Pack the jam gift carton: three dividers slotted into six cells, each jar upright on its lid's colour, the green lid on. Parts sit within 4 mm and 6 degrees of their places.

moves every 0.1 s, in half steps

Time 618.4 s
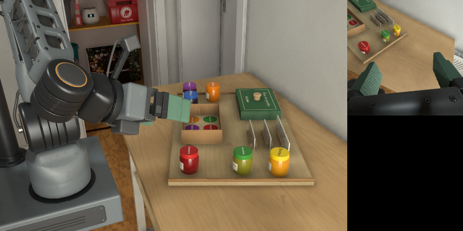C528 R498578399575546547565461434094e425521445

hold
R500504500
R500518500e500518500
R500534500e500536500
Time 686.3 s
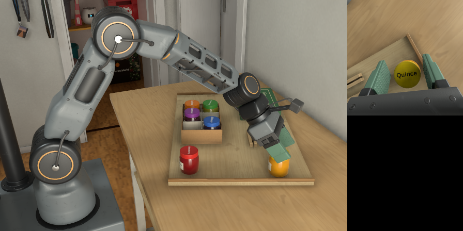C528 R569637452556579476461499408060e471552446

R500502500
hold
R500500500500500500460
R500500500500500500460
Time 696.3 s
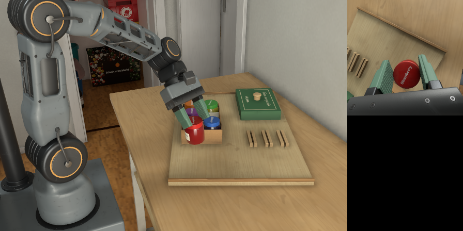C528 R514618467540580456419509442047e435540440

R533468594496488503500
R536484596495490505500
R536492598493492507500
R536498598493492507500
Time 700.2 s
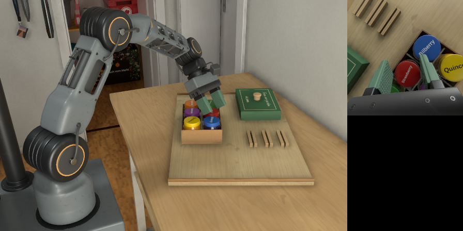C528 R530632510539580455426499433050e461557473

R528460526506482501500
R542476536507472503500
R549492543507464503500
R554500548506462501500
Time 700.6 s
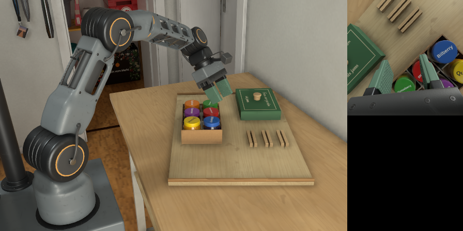C528 R538627517545583467440500420050e463558473

R554500548504462499500
R554500548502460498500
R554498548501460496500
R554498546501462496500
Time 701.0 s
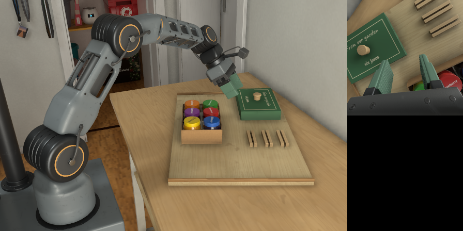C528 R549627528552583483466503406050e468562476

R552500546501462494500
R554500546500462490500
R554498548498462488500
R552498546498462486500
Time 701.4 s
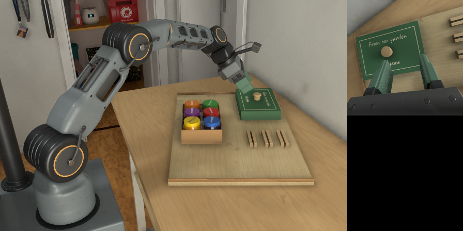C528 R561627538559580498493503400050e473569479

R550498547498464486500
R550500545497466484500
R545506539497470484500
R533518527498478488500
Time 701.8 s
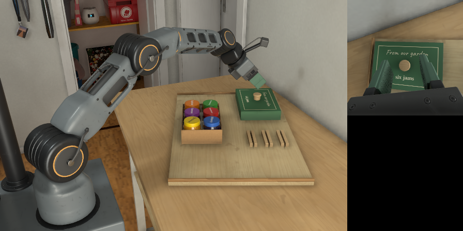C528 R571627547566574512518500402050e478577482

R521526517497486492500
R509520509
hold
hold
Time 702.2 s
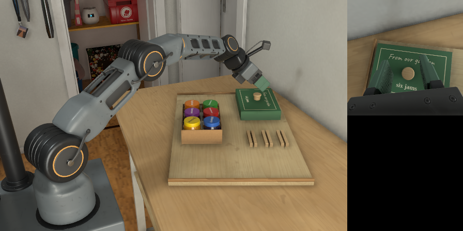C528 R574631549567572515524498403050e480581483

hold
hold
hold
R498512500
R498526500
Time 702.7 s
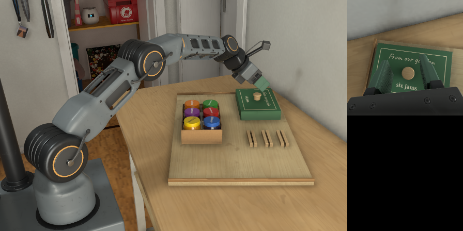C528 R573632549568572515524498403050e480581483

R498538500
R500538498500500500489
R500532500
R500522500
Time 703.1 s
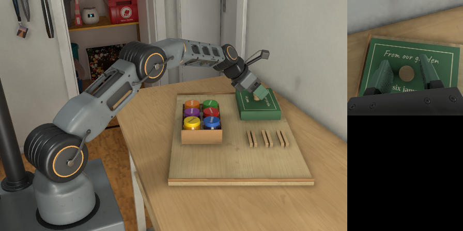C528 R573639549567572515524498403050e480583484

R500510500
hold
hold
R500500500500500500461
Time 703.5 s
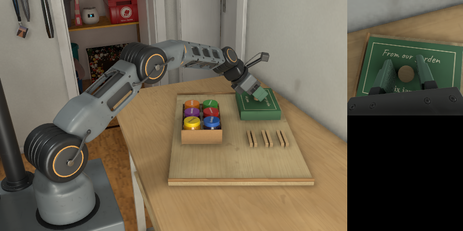C528 R573641549568572515524498403039e480583484

hold
hold
hold
hold
hold
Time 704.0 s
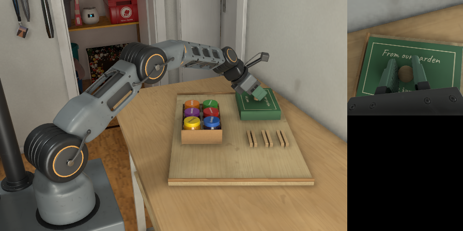C528 R573641549568572515524498403025e480583484

R500482498
R497464496
R489442492504500497500
R477430485503502495500
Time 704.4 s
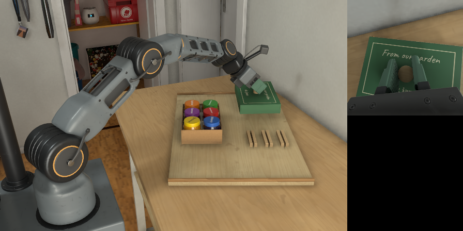C528 R572632548568571516524500403025e479579483

R457428470
R438436457
R422454446498502500500
R416472443496502503500
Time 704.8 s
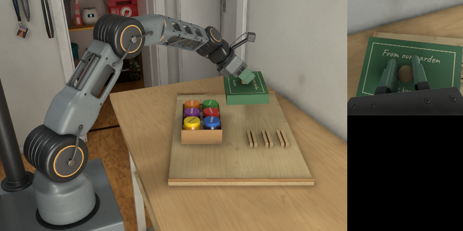C528 R558620538570570515522499403025e468562474

R411486439497502505500
R409494438
R407500436496500503500
R407502438
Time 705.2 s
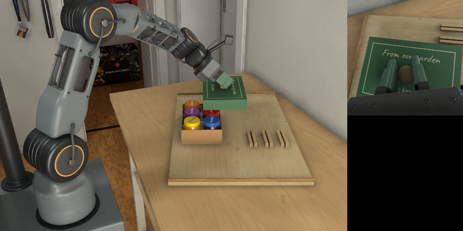C528 R539618525569571514522498403025e454549462

R411504439498498502500
R420504444500498502500
R439510459502498502500
R462516478
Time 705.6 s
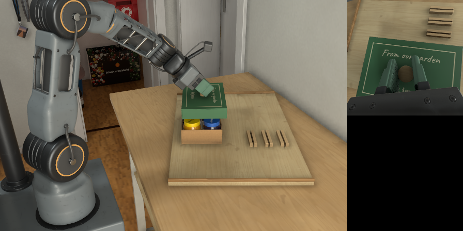C528 R524619515568572516524499403025e443542451

R484514490
hold
hold
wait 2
R500510500
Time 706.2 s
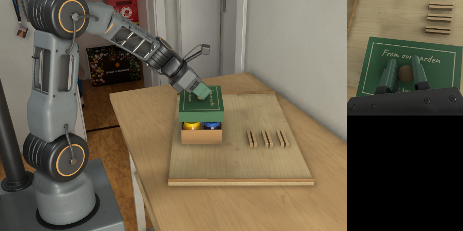C528 R523621514568572515524499403025e442542450

R500522500
R500530500
R500530500
R500528500
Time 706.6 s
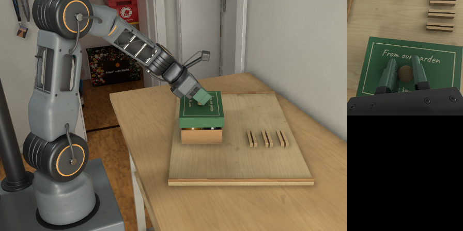C528 R523626514568572515524498403025e444543452

R500524500
R500520498
R500516498
R500510500
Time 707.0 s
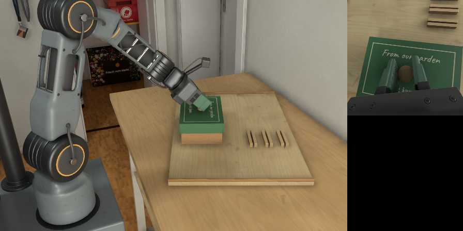C528 R523631514568572516524498403025e445544454

hold
R500500500
hold
R500500500500500500515
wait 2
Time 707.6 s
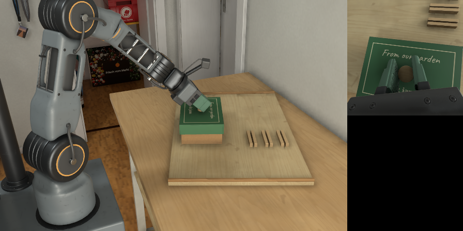C528 R523631514568572515524498403027e445544454

hold
hold
hold
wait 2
R500486500500500500540
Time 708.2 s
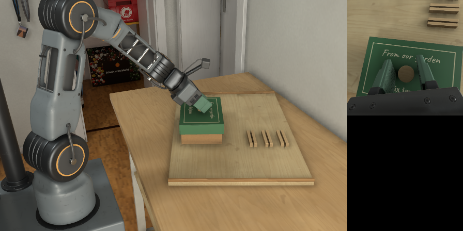C528 R523631514568572515524498403040e445544454

R500470500502500498540
R500448498507500495540
R498430498511500490540
R495412495514500488540
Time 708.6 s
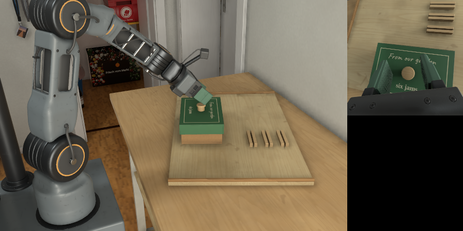C528 R523623514570569518524501403053e441542449

R489404492512500488537
R476408479507500493500
R465418469500502498500
R455450459491502506500
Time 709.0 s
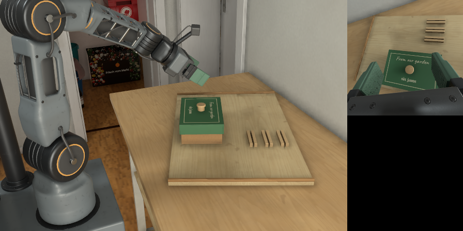C528 R518602510574563522523505403093e431540437

R455484459484500515500
R464506467486498514500
R476514479491498509500
R489510492495500505500
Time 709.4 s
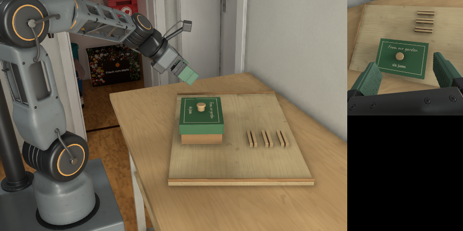C528 R510600503569570517524499403094e426540431

hold
R500502500
hold
hold
